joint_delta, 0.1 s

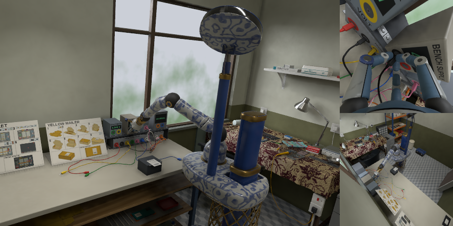R joints -38 56 -30 82 24 1 67, 767 181 150, 76 -2 -64, 32 -86 40, 10, tips 0 -17 146, 6 4 142, -13 7 145. Torso joints 527. Base. Camera -876 1142 818, 75 -61 -26, -61 -79 9

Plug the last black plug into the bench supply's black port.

R482474506567501444498503t500501500i506503502m500500500 B500500500
